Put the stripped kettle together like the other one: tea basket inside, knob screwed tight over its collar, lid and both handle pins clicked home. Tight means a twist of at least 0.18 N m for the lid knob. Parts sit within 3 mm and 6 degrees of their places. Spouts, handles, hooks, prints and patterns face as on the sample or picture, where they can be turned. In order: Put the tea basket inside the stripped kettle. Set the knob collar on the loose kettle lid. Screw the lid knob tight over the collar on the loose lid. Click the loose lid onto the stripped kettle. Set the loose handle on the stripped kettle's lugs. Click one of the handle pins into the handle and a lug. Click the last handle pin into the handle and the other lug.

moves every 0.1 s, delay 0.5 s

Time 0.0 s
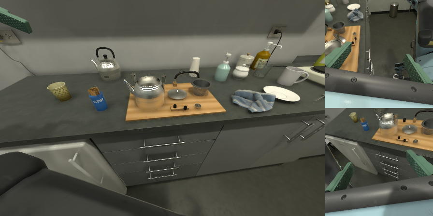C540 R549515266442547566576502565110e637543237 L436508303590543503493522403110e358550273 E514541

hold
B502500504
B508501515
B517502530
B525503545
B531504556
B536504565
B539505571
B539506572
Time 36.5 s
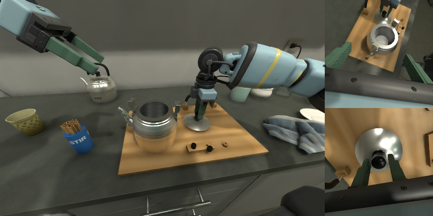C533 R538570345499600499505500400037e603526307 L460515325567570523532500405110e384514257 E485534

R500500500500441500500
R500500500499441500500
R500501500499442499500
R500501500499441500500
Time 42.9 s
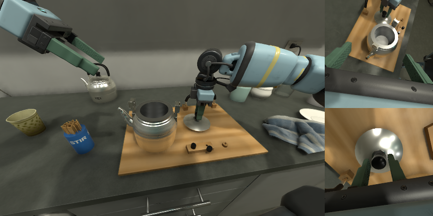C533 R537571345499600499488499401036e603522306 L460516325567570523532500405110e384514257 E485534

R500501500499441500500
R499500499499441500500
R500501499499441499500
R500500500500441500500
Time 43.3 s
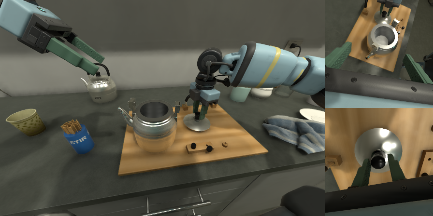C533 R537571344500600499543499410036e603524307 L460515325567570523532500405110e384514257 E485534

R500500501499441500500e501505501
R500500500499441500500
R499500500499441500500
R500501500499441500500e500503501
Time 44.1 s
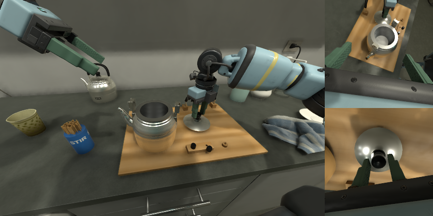C533 R537571345500600499581501558036e603529308 L460516325567570523532500405110e384514257 E485534

R500500500499441500500e501502500
R500500500499441500500
R500499500499442500500
R500500500499441500500
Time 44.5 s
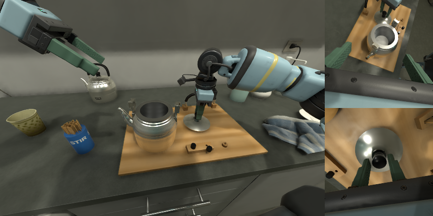C533 R537571345500600500495500600036e603532309 L460516326567570523532500405110e384514257 E485534

R500501500499441500500e499502501
R500501500499441499500
R500500500500441500500
R500500500499443500500
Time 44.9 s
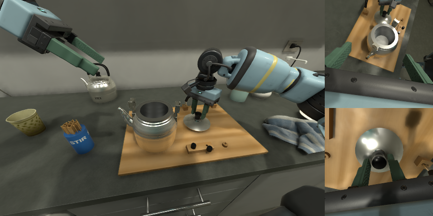C533 R538571345500600500427500568036e603532309 L460516325567570523532500405110e384514257 E485534

R500500500499452500500
R499500500500464500463
R500500500500480500500
R500500500500493499500
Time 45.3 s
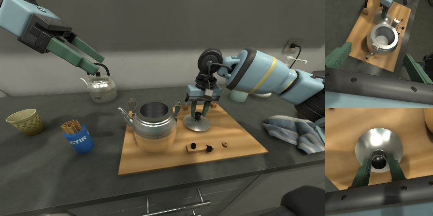C533 R538571345500600499403500477036e603535310 L460515325567570523532500405110e384514257 E485534

hold
R500501500500502500500
R500503500500514500500e501497499
R500504500500528500500
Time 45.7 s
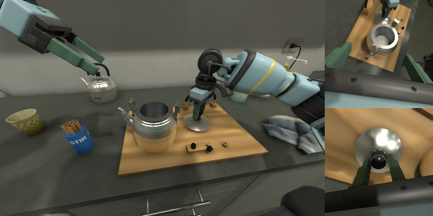C533 R537571345499600499433499426030e602536310 L460516325567570523532500405110e384514257 E485534

R500505500500543500500
R500505500501553500500
R500505500501558500500e501497499
R500505500501560500500e502495498
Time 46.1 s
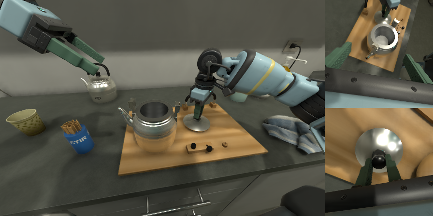C533 R537571345500600500437500423027e602536311 L460516325567570523532500405110e384514257 E485534

R500505500501560500500e500495499
R501505500501560500500e501498499
R501505500501560500500e501498499
R501505500501560500500e501498499
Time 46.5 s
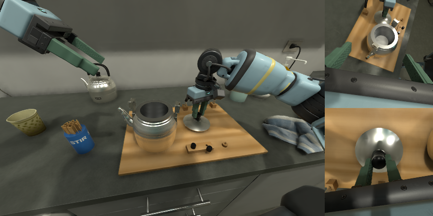C533 R537571345500600499405499470027e603536310 L460516326567570523532500405110e384514257 E485534

R500505501501559500500e501498499
R501505501501560500500e501498499
R501505500502560500500e502496498
R501505500502560500500e502495498
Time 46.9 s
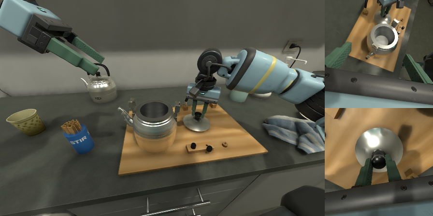C533 R537571345500600499422500563027e603533310 L460516325567570523532500405110e384514257 E485534

R501505501502560500500e502496498
R501505501501560500500e501497499
R501505501501560499500e501497500
R501505500502560499500e499497499
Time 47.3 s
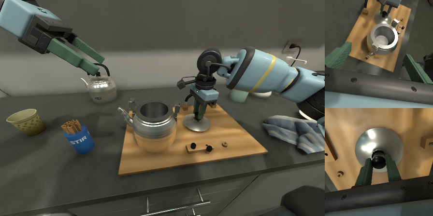C533 R537571345500600499499501600027e603531309 L460516326567570523532500405110e384514257 E485534

R501505500502560499500e500495498
R501505501501560499500e499495499
R501505500501560499500e499495499
R501505500501560499500e499495499
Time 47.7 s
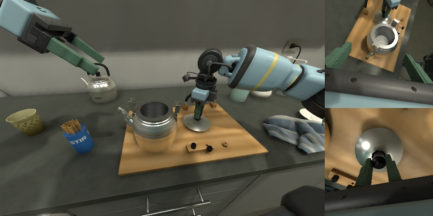C533 R537571345499600499576502565027e603529308 L460515325567570523532500405110e384514257 E485534

R501505501500560499500e499495499
R500504501500560499500e498494499
R500504501501560499500
R500504501501559500500
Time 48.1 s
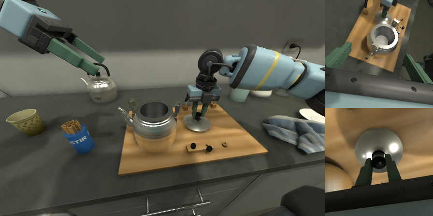C533 R537571345499600499598501483027e603526308 L460515325567570523532500405110e384514257 E485534

R501504501501549500500
R501504501501537500500
R500504501501521500500
hold
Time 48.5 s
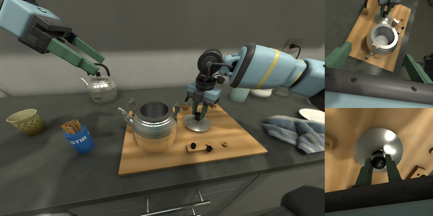C533 R537571345499600499559500419027e603524307 L460515325567570523532500405110e384514258 E485534

hold
hold
R501502500501501500510
R501500500501499500500
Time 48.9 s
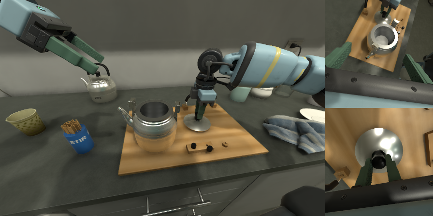C533 R537571344499600499492499400027e603523307 L461515325567570523532500405110e384514257 E485534

R500500500501488500500
R500499500500474500500
R500500499499460499500e499501501
R500500500500450499500
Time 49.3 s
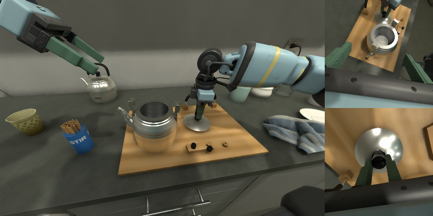C533 R537571344499600499485499401028e603523306 L461515325567570523532500405110e384514257 E485534

R500500500500445500500
R500501500499444500500
R500501500499444500500e499504502
R500500500499444500500
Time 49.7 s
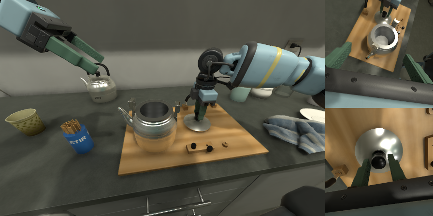C533 R538571344500600499520499402037e603524307 L461515325567570523532500405110e384513257 E485534

R500500500499444499500
R500501500499444499500
R499500500499444500500e499502501
R500500500499445500500
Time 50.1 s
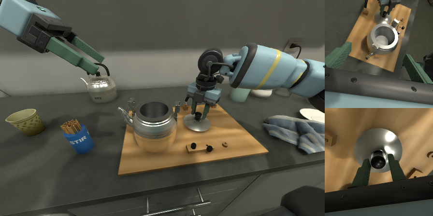C533 R538571344500600499580500440037e603526307 L460515325567570523532500405110e384514257 E485534

R500500500500444500500
R500501500499444500500
R500500500499444500500
R500500500499444500500
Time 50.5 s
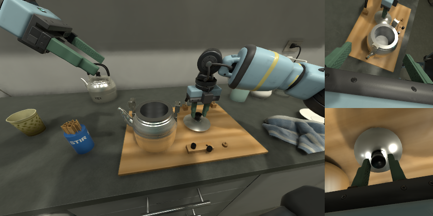C533 R538571344500600499598500519037e603528308 L460516325567570523532500405110e384514257 E485534

R500501500499444500500e501502500
R500500500499444500500
R500500500499444500500
R500500500499445500500
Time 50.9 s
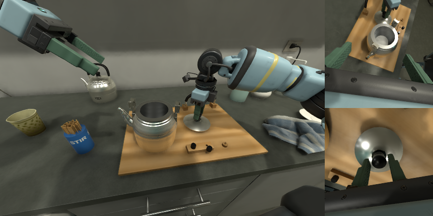C533 R538572344500600499552501586037e603530309 L460516325567570523532500405110e384514257 E485534

R500501500500444500500
R499500500500445500500e499502501
R500500500499445499500
R500500500499444499500
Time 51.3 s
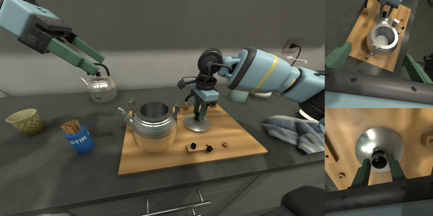C533 R538571344500600499471501596037e603532309 L460516325567570523532500405110e384514257 E485534

R500501500499443500500
R500500500499446500500e500500500
R500500500500455500500
R499499500500466500463
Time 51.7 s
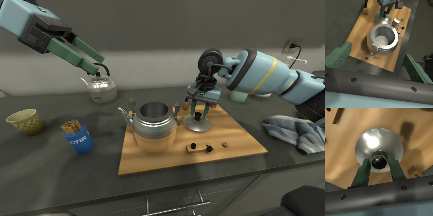C533 R537571344500600500406500535037e603534310 L460515325567570523532500405110e384514257 E485534

R500501500499481500500
hold
hold
R500501500500502500500
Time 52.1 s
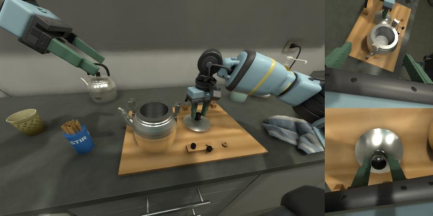C533 R537572345500600500409500459037e603535310 L460516326567570523532500405110e384514257 E485534

R500503500501513500500
R500506500501526500500
R500507500500541500500
R501507500500551500500
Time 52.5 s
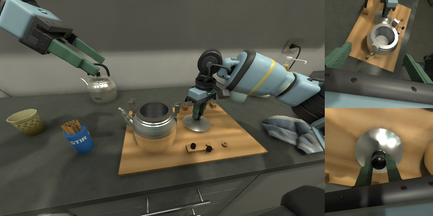C533 R537572345500600499417499444028e603536310 L460516326567570523532500405110e384514257 E485534

R501508500500555500500e503497498
R501508500500557500500
R501509500501558500500
R502509500501557500500
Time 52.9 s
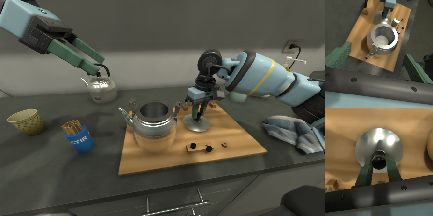C533 R537572345500600500403500476028e603536311 L460516326567570523532500405110e384514258 E485534

R502509500501556500500e503499498
R502510500501556501500e503499498
R502510500501556501500e503498498
R502511500500557500500e503498498
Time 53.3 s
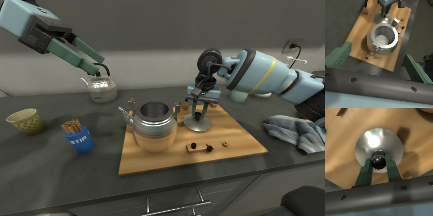C533 R537571344500600499412500547028e603534310 L460515325567570523532500405110e384514258 E485534

R502511500500557500500
R502512499500556500500
R502512499500557500500
R502513499500557500500
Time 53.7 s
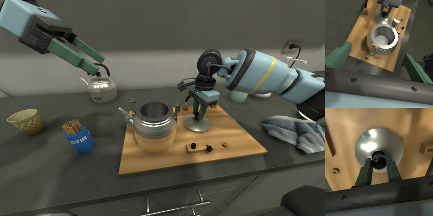C533 R537572345499600500484500599028e603532309 L460516325567570523532500405110e384514258 E485534

R502513499500556499500e502500499
R502514498500557499500e503497498
R502514498500557500500e502498499
R502515498499556500500e501501500
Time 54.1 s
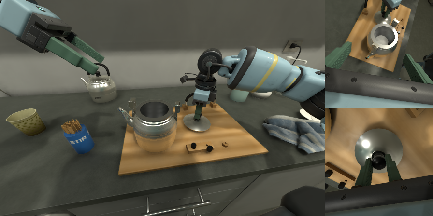C533 R537571345499600500554501584028e603530309 L460515325567570523532500405110e384514257 E485534

R501515498499556500500e500502500
R501516498499557500500e501501500
R501516498499557501500e501500499 Le500499499
R501515498499557501500e502501499
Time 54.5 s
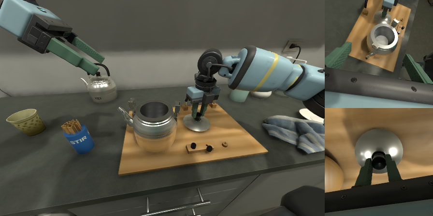C533 R537572345499600501600501505028e604528308 L460516325567570523532500405110e384514258 E485534

R501515499499557500500e502501499
R501515499499555500500e500500500
R501515500499547500500e500500500
R501515500499536500500
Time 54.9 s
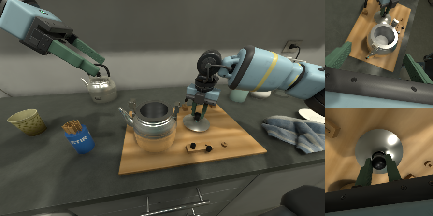C533 R537572345500600501571501430028e603527308 L460516326567570523532500405110e384514258 E485534

R501515500499520500500
R502515501499508500500
hold
hold
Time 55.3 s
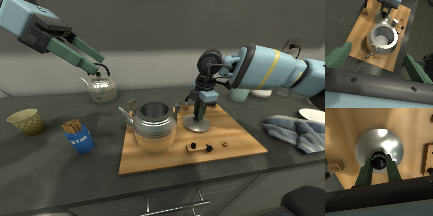C533 R537572345500600500510500400028e603525308 L460515325567570523532500405110e384513258 E485534

R502505501
R501494500
R500481500499498499500
R496469498500493500500
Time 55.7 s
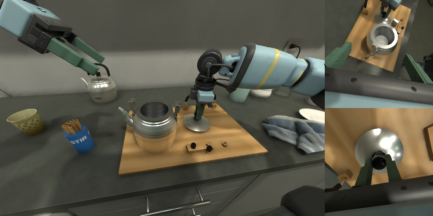C533 R537572345499600500486500401028e603524307 L460515325567570523532500405110e384513258 E485534

R490461495500484500500
R486453495500475500500
R484449494499470499500
R483447493499468499500e477476499
R481447493500467500500e474474498
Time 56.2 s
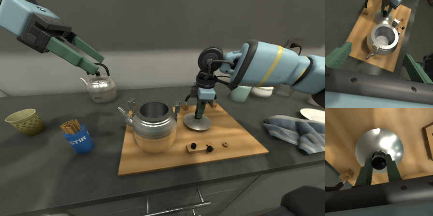C533 R537566344500600499488499401028e602521306 L461515325567570523532500405110e384513257 E485534

R478448491500467500500e472471494
R472457489500466500500e468474495
R464469486500465500500e465481498
R455486483499466500500
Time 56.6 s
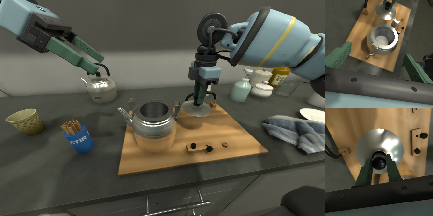C533 R531546342500600499526499403028e593513307 L460515325567570523532500405110e384513257 E485534

R449501481500467500500
R450514481500469500500e468496502
R457521483500472500500e473497501
R470521488499479500500
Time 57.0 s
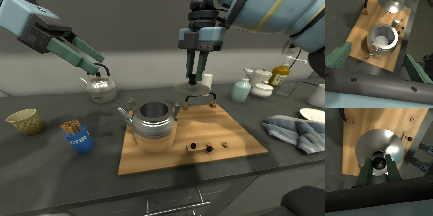C533 R523527338500600500565500424028e584504305 L460515325567570523532500405110e384513257 E485534

R483519494499488501500
R493510498500495501500
hold
hold
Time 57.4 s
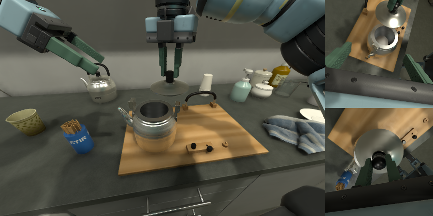C533 R500527330500600500595500468028e566500306 L460515325567570523532500405110e384513257 E485534

hold
hold
R499505501
R497510501
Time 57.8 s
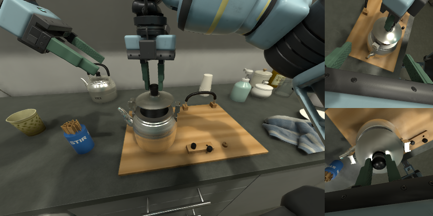C533 R493533327500600499599500484028e563502308 L460515325567570523532500405110e384513257 E485534

R498514501
R499516500
R500514500
R500510500
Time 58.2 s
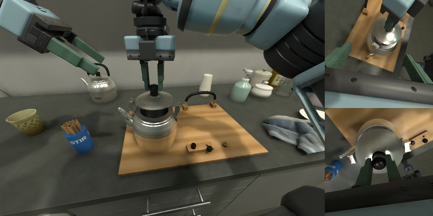C533 R493533327500600500599500484028e563502308 L460515325567570523532500405110e384513257 E485534

R501507499
R501507499
R501509499500499500500
R500513499
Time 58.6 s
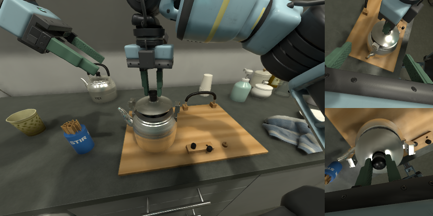C533 R493539327500600499599500484028e564505309 L460515325567570523532500405110e384513257 E485534

R500512500
hold
hold
hold
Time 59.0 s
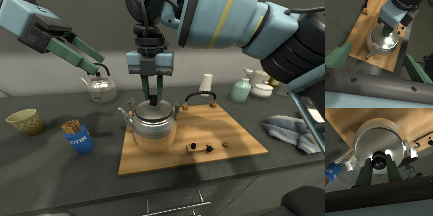C533 R493541327499600501599501484028e565506310 L460515325567570523532500405110e384513257 E485534

R500506500
R500502500499500498511
R500501500
R500499500
hold
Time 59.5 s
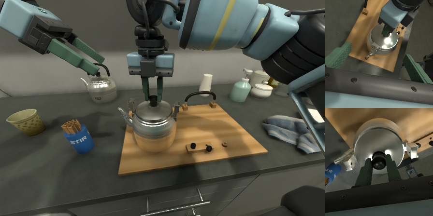C533 R493542327498600501599502484028e565506310 L460516326567570523532500405110e384513257 E485534

R500498499500500500508 L502501499500499501460
R500489500 L511506498499496501460
R502481502500498500500 L523511496499493501460
R510482509503490500500 L537516493499490502460
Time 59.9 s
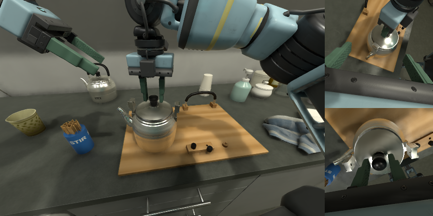C533 R493542327500600500599500484039e565506310 L460515325567570523532500405110e384513257 E485534

R520488517506481500500 L546520490499487503460
R531494525508475500500 L550522489499486502472
R536499529509472501500 L551522490499485502500
R537501531509471502500 L550522490498485502500
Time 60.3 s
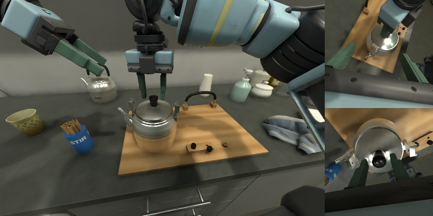C533 R493537327500600500599500486047e564504309 L465518324565571526537500407082e385512257 E485534

R536502531509471504500 L550522489498485502500
R535505530507471505500 L549523489498485502500e543478510
R535508529506470507500 L549524489498485502500e547488517
R534510529505470508500 L547527490497485502500e549494519
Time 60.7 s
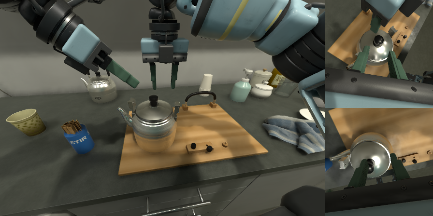C533 R503534335498600509599501514047e570505309 L483526321557574536553500415039e389507258 E485534

R534511529505471508500 L543531491497484502500e550500520
R533512527505471509500 L531540493498483502500e545503516
R533513527505471509500 L519548495498483501500e539503511
R533512526504471509500 L508547498498486501500e529504508
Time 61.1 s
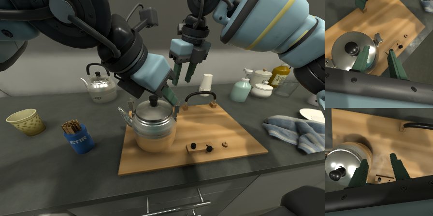C533 R518535348484597518583503555047e587513309 L505535316545577545570500429039e406496261 E485534

R533512525504470509500 L501542500498490501500e521505507
R534513525504470509500 L499533502498494500500
R533512524504471509500 L501522504
R527513520504475508500 L501512503
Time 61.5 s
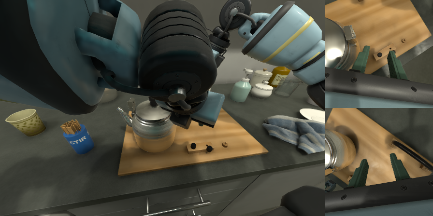C533 R533540360464592515551507586047e602524307 L521551312531580552585501448039e427495269 E485534

R519514515503481506500
R506515508502489503500
R496516502501495501500
R495511499
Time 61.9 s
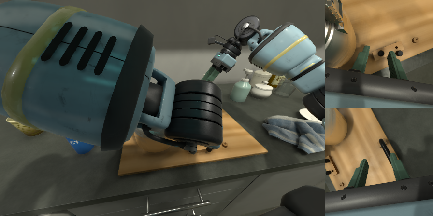C533 R548545371447585501510505599047e605532308 L522568312524581553591500459039e437497272 E485534

hold
hold
hold
R496504501500501500482 L504506500500500500488
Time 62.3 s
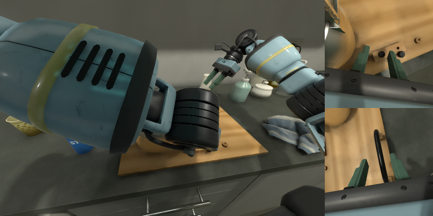C533 R553552377441580491485500599047e599536312 L523569313524581553591500459039e437499273 E485534

R492509501 L508513500
R492512500 L508515501
R493511499 L505513503
R494509499 L503509502
